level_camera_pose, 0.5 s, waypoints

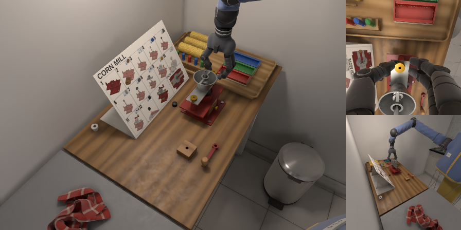R 184 728 841, 0 100 0, 85 0 -53, 33, tips 0 -31 178, 15 24 178, -15 24 178. Base. Camera 873, 0 77 64, 100 0 0
R546682460500600500585500447033t500500500i500500500m500500500 B500500500

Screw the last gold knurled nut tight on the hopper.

R547682466500600499585500447025t500508498
